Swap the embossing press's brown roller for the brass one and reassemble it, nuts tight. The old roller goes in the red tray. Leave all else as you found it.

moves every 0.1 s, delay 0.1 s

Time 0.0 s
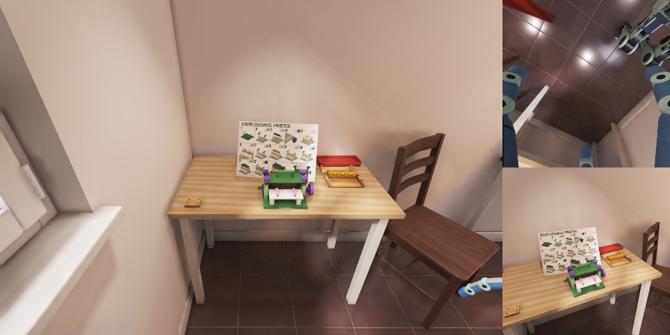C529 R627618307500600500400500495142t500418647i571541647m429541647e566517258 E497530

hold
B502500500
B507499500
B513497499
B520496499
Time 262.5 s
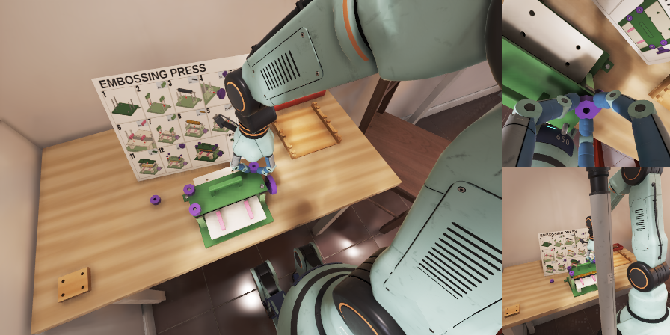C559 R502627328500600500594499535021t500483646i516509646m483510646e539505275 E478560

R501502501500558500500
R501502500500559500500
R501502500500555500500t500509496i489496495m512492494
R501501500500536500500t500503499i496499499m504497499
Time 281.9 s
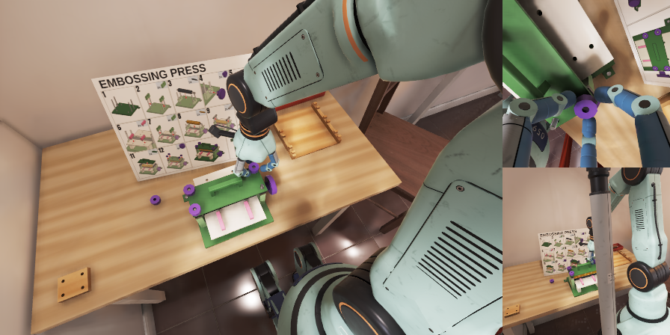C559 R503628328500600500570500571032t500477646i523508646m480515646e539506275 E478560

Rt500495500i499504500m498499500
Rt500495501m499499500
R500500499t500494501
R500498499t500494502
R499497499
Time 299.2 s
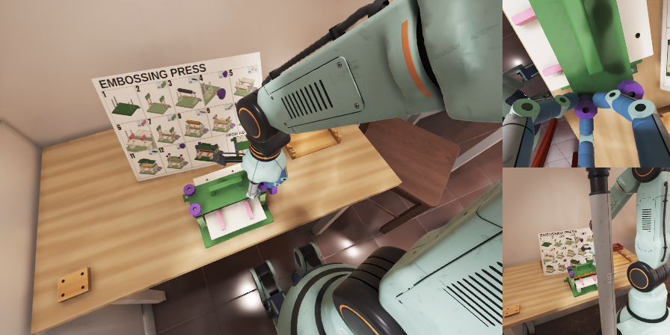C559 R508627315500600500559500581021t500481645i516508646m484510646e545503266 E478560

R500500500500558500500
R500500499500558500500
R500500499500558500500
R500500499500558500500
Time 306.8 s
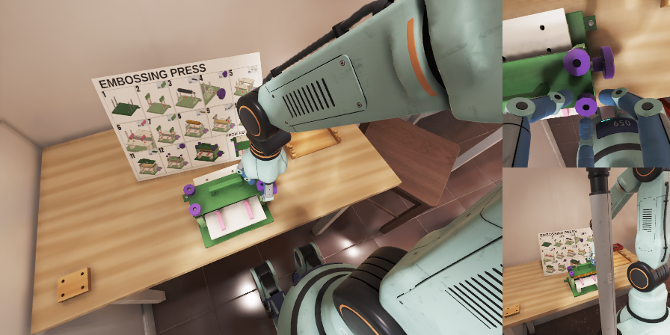C559 R508626315500600500598500479037t500474647i523513647m477513646e546503265 E478560

R500500500500442500500
R500500500500442500500
R500500500500442500500
R500500500500441500500
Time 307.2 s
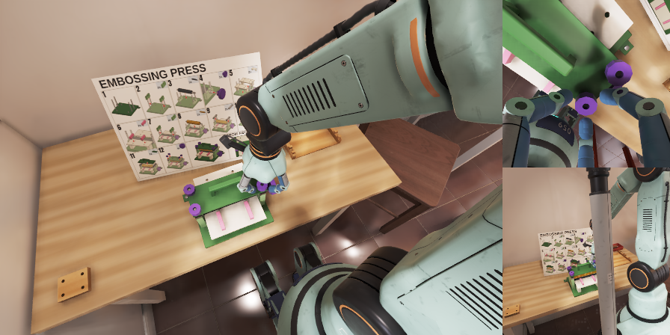C559 R508626315501600500577499563037t500473647i523513647m477513646e546503265 E478560

R500500500500442500500
R500500500500442500500
R500500500500442500500
R500500500500442500500
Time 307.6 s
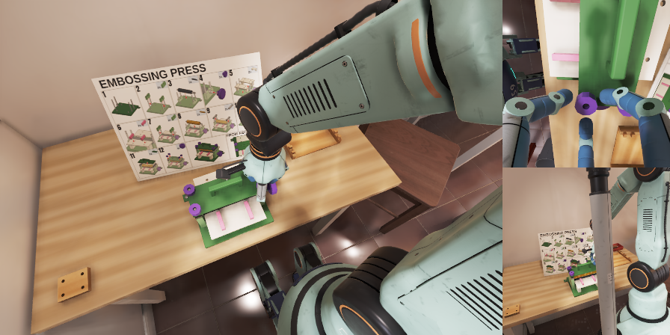C559 R508626315500600501499499600037t500473647i523513647m477513646e546503265 E478560

R500500500500442500500
R500501500500442499500
R499501499500440499500m500501500
R499500500500441499500
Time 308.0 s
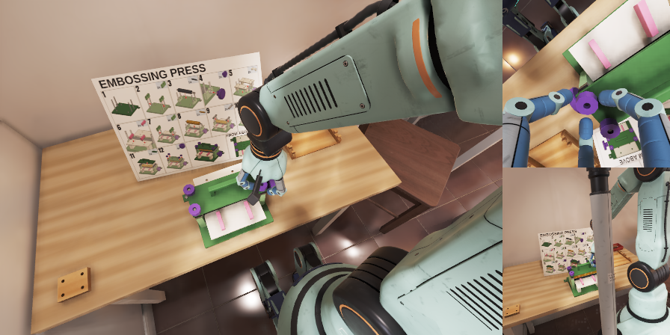C559 R508626315500600501422500563036t500473647i522513646m477513646e546503265 E478560

R500500500500442500500
R500500500500441500500
R500500500500441500500
R500500500500442500500
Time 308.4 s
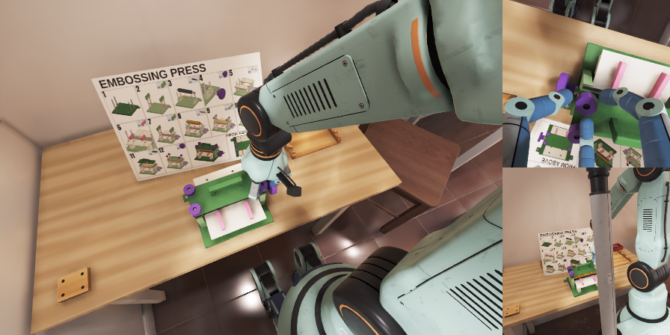C559 R508626315500600500402500479037t500473647i523513647m477514646e546503265 E478560

R500501500500441500500
R500503500500441500500t500507500i495497500m504497501
R500504500500441500500t500503499i498499499m501500500
R499504499500446499500t500507498i492495497m505501499
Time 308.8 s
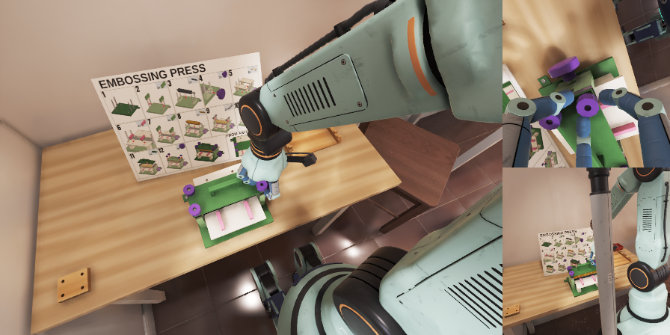C559 R508627315499600500455500411029t500477647i521512647m481507645e545503265 E478560

R499503499501466499500t500509496i488493494m511497495
Rt500513495i484491493m516492493
Rm513494494
R500499500500500500500t500506498i492495497m508497497
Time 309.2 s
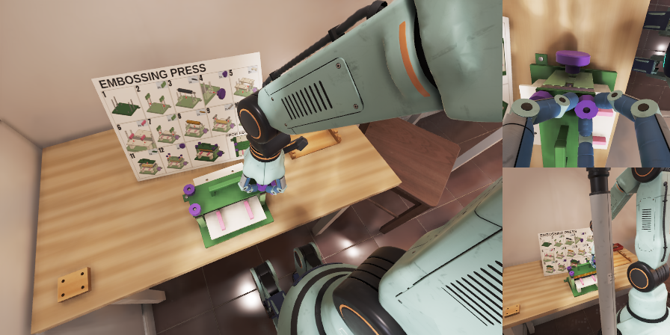C559 R508628315500600500495500400022t500481645i516510645m483509645e545503266 E478560

hold
R500500500
R500500500500504500500i492494496
R500500500500525500500
R500500500500547500500
R500500500500556500500t500507497i490495495m508495496
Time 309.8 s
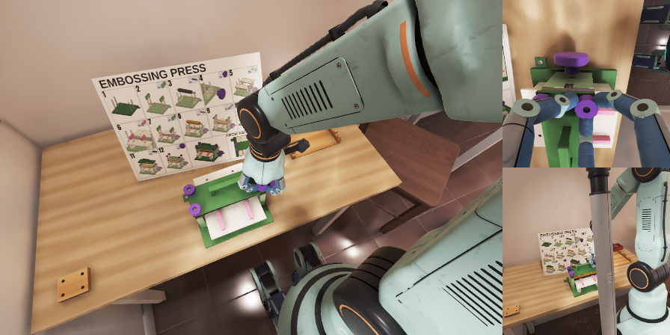C559 R508628315500600500479500402022t500481646i517509645m484510645e545503266 E478560

R500500500500559500500t500508496i488495494m509493495
R499501501500559500500t500509496i486497494m507487494
R499501501499560500500t500509496i485498494m510487493
R500500501500560500500
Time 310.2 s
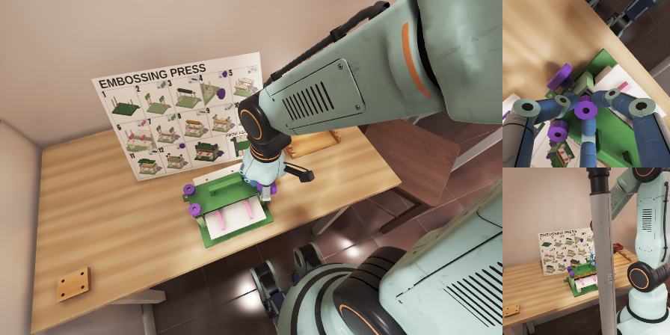C559 R508628315500600500412500452021t500482645i517506645m485512645e545503266 E478560

R500500501500559500500i485498494m510487493
R500500501500559500500
R500500502500560500500
R501500502500558500500
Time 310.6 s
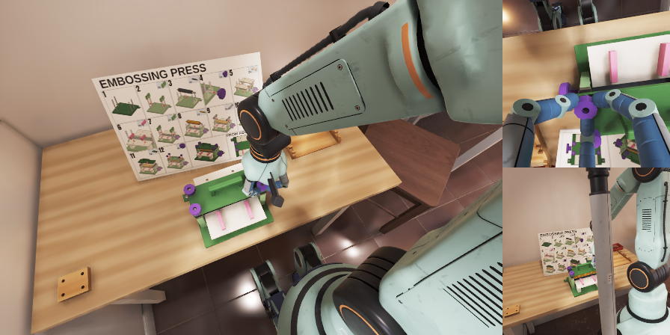C559 R508628315500600501408500540021t500482645i516507645m484511645e546503266 E478560

R501500501500559500500i486499494m510487493
R501500501500559500500
R501500501500558500500i485501494m509486493
R501501502499560500500i484506494m509483492
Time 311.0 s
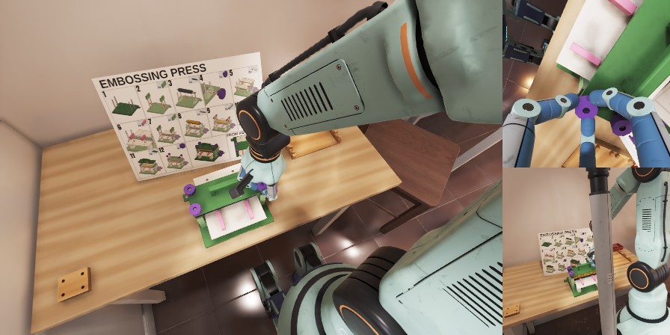C559 R507627315500600501472499596020t500482645i517503645m485512645e545503266 E478560

R502500501499558500500
R502500500500550500500
R502500499500540499500
R501500499500522499500i484505494m510484492
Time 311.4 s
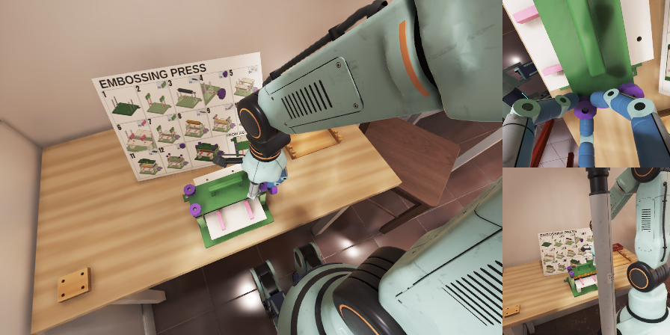C559 R507628315500600500553500585021t500482645i516505645m484511645e545503266 E478560

Ri483507494m509482491
Rm507482492
hold
Rt500507497i489502496m508489494
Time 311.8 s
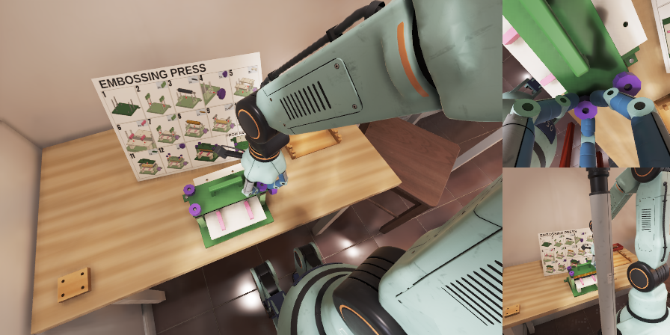C559 R507628315501600500568499574021t500482645i517504644m485513645e545503266 E478560

Rt500502499i496501499m502495499
Rt500499500i501501500m499500500
Rt500497500i502502500m497501500
R501500500t500496500i502503500m496501500
hold
Ri501502500m499500500
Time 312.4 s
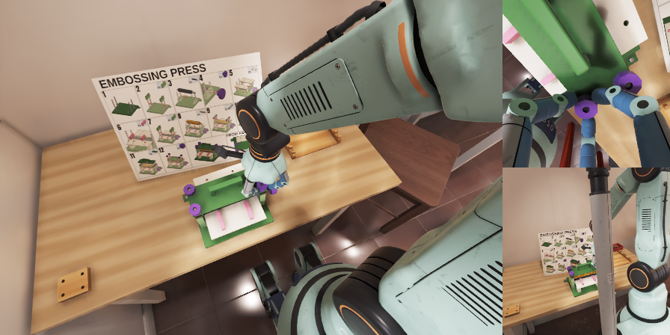C559 R508628315501600500568499573028t500478645i520505645m482514645e545503266 E478560

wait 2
R500499500t500499500i501502500m499500500
Rt500498501i501504501m498500501
R500498500t500497501i501505501m497500501
R500497500i501504501
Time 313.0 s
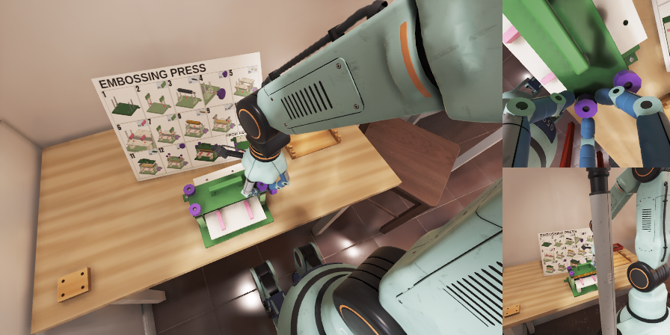C559 R508627315501600500568499573032t500476646i522509645m480514646e545503266 E478560

R500497500i501503501m498499500
R500497500
hold
hold
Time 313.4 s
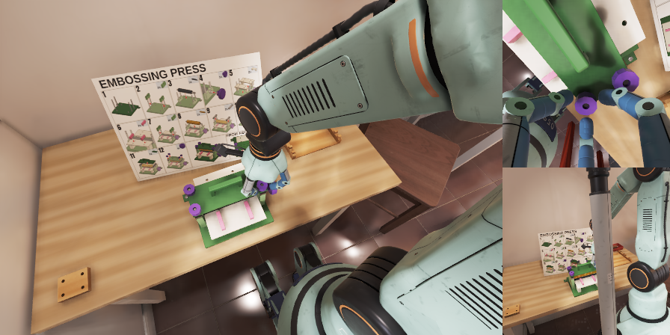C559 R508626315501600500568499573036t500474646i522512646m478513646e546503265 E478560

hold
R500489500
R501477500t500493500i506504500m494504500
R507475502t500484500i514508500m486508500
R514477506i513508500
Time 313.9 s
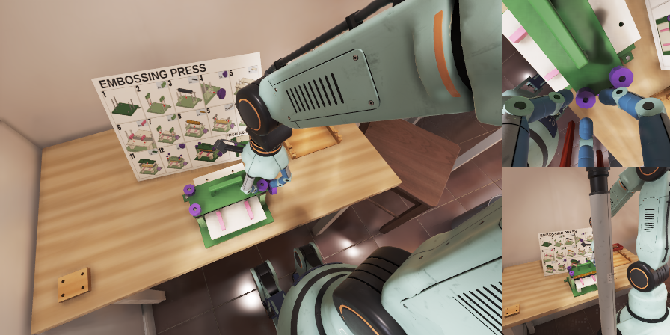C559 R508621315501600501568499573039t500472646i524513646m477514646e549502262 E478560

R524481512
R533484515
R538485517
R539486518
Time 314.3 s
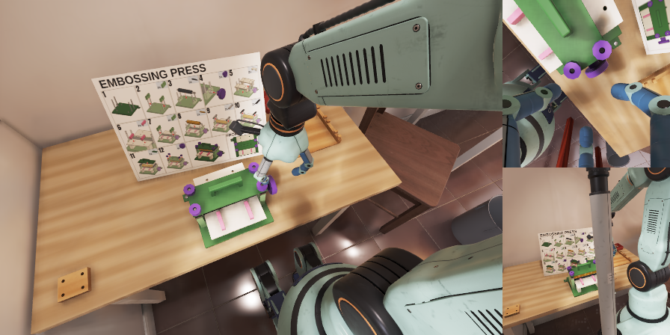C559 R518612320500600500568500573067t500458646i536521646m464521646e551502254 E478560

R539486518
R540485518
R540486518
R537487517500500499500
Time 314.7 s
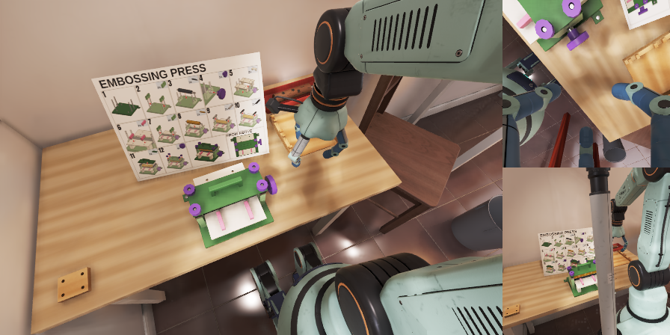C559 R535606327500600500568500573068t500458646i537521646m464521646e547502251 E478560

R523492511
hold
hold
hold
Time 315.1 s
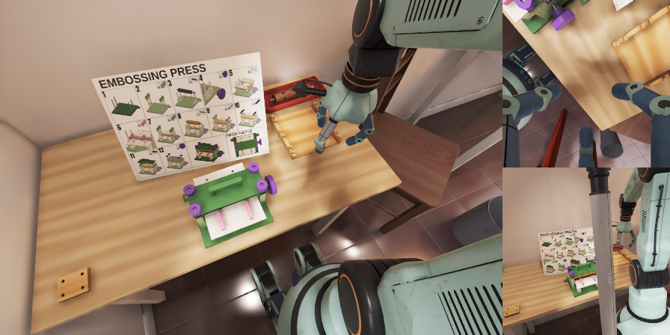C559 R546602331500600500568500573068t500458646i537521646m464521646e544502252 E478560

hold
hold
hold
hold
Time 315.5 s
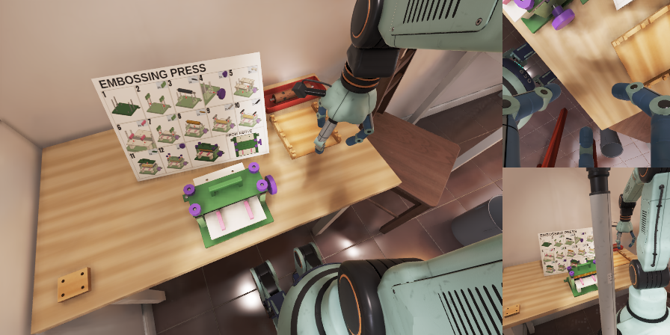C559 R546602331501600500568500573068t500458646i537521646m464521646e544502252 E478560

hold
hold
hold
hold
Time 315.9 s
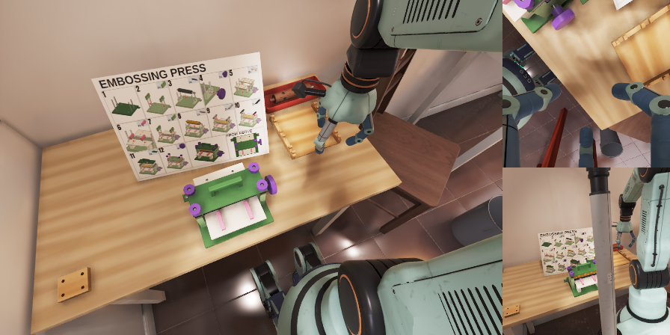C559 R546602331501600500568500573068t500458646i537521646m464521646e544502252 E478560

hold
hold
hold
hold
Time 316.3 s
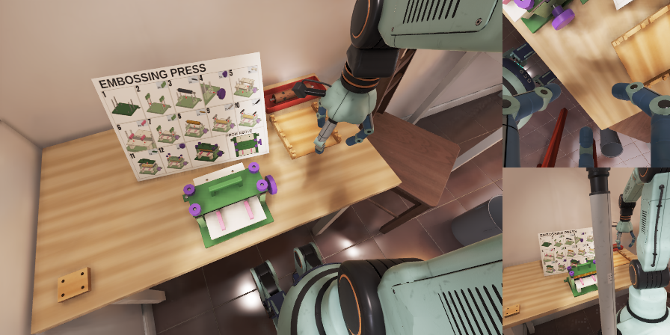C559 R546602331501600500568500573068t500458646i537521646m464521646e544502252 E478560

done
